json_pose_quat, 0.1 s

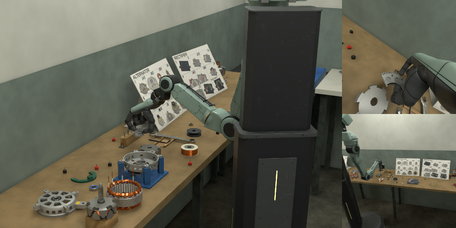R 390 441 86, -5 4 -100, 51 86 1, 19, tips 22 29 129, 24 81 130, 8 54 75, -14 51 67. Base. Camera -1744 479 884, 95 -8 -32, -8 -100 0
{"arm": {"position": [0.390, 0.441, 0.086], "rotation": [0.029, -0.263, -0.964, -0.014], "gripper": 0.019, "thumb": [0.022, 0.029, 0.129], "index": [0.024, 0.081, 0.130], "middle": [0.008, 0.054, 0.075], "ring": [-0.014, 0.051, 0.067]}, "base": [0.000, 0.000, 0.000]}

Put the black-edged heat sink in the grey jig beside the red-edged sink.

{"arm": {"position": [0.415, 0.401, 0.095], "rotation": [0.032, -0.339, -0.940, -0.011], "gripper": 0.004, "thumb": [0.024, 0.045, 0.123], "index": [0.026, 0.067, 0.124], "middle": [0.008, 0.054, 0.076]}}
